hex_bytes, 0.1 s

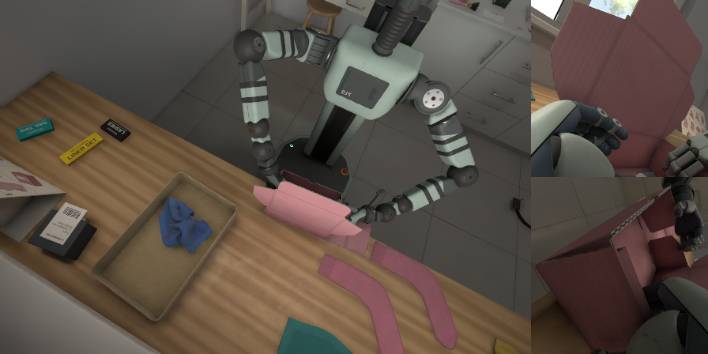R 130 893 379, -20 94 -29, 90 5 -43, 30, tips 12 18 104, 17 60 105, 3 60 105, -10 61 102. L 330 843 318, -87 11 47, 49 25 84, 40, tips 18 -14 104, 18 -67 105, 4 -67 105, -8 -68 102. Base. Camera 1664, 10 89 45, 99 -11 0

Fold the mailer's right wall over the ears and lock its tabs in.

7C980A81D7EA74D82CA03800800800800800800800800800800800800800800800800800800796800800800800800800800800800800800800800800800
